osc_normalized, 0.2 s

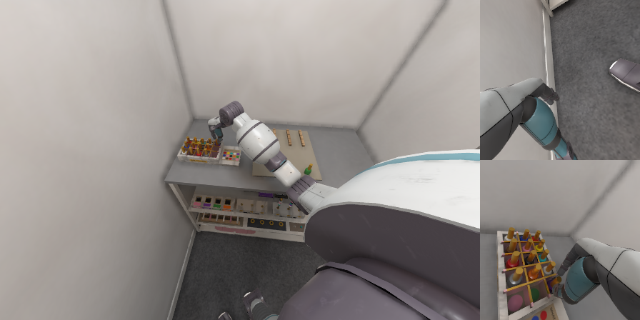R 755 -290 942, 4 1 -100, 99 10 4, 10, tips 21 38 153, 23 82 155, 9 55 81. L 78 366 272, -48 25 -84, -85 9 51, 119, tips 22 14 152, 30 -130 154, 6 -130 154. Base. Head -32 49. Camera 103 -41 1540, 56 -35 -75, -52 -85 0

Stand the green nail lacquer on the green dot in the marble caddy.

[-0.011, -0.007, 0.132, 0.000, 0.000, 0.000, 0.68, 0.000, 0.000, 0.000, -0.001, -0.006, 0.000, 0.000, 0.004, 0.017, 0.000, 0.000, 0.000, 0.000, 0.000, 0.000, -1.00, 0.000, 0.000, 0.000, 0.000, 0.000, 0.000, 0.000, 0.000, 0.000, 0.000, 0.000, 0.000, 0.000, 0.000]
